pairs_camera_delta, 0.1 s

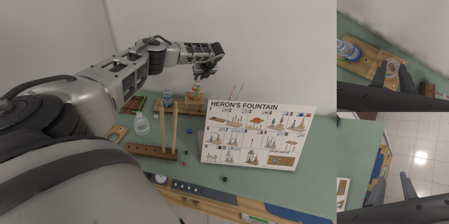R 526 252 -19, 56 53 64, 18 68 -72, 31. L 174 -197 690, -7 21 98, 99 -8 8, 26. Base. Head 45 43. Camera 573, 0 -73 -69

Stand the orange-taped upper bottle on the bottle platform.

R: position x=+0 y=+0 z=+0 | L: position x=-1 y=+1 z=+1 rotation rx=+0.0 ry=+0.0 rz=+0.6 grip=+10 | base forward=+0 left=+0 turn_left=+0.0 | head pan=-0.1 tilt=+0.0
